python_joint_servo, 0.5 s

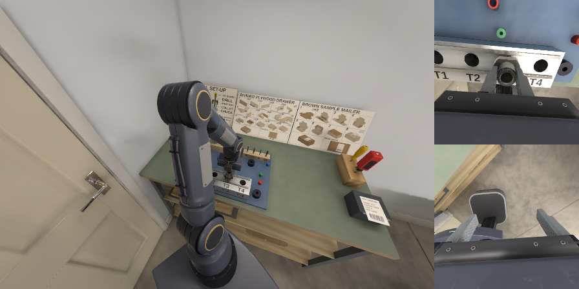R joints 9 4 14 94 -21 85 8, 391 -278 1197, 0 0 -100, 0 -100 0, 110. L joints 12 12 -18 123 -22 38 23, 318 368 968, -1 0 -100, 57 -82 0, 32. Torso joints 581. Base. Head 54 45. Camera 20 66 1597, 42 57 -71, 80 -59 0
right.servo_j([0.148, 0.065, 0.242, 1.635, -0.364, 1.485, 0.133])
right.gripper.move(0.110)
left.servo_j([0.201, 0.214, -0.318, 2.139, -0.391, 0.668, 0.399])
left.gripper.move(0.032)
torso.move(0.581)
base.move(0.000, 0.000, 0.000)
head.move(0.934, 0.784)

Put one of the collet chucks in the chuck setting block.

right.servo_j([0.149, 0.064, 0.241, 1.637, -0.364, 1.483, 0.133])
left.servo_j([0.203, 0.223, -0.319, 2.141, -0.392, 0.656, 0.400])
left.gripper.move(0.000)
head.move(0.932, 0.783)
